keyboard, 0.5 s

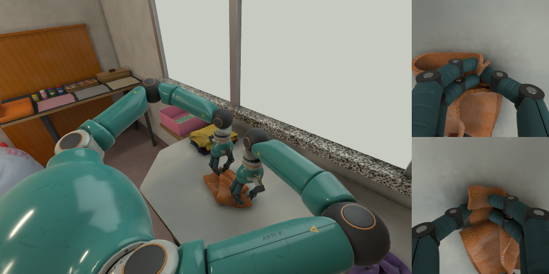R 88 575 466, -12 99 -3, -95 -12 -27, 19, tips 0 -19 145, 12 17 146, -12 17 147. L 20 580 609, -4 100 -3, 87 5 50, 0, tips 0 8 143, 12 -10 146, -12 -8 145. Base. Camera 598, -4 56 83, 100 8 0

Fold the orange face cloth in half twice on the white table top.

R> a2 s1 x19 thumb 0 11 -4 index 0 -9 -3 middle 0 -9 -2 L> x1
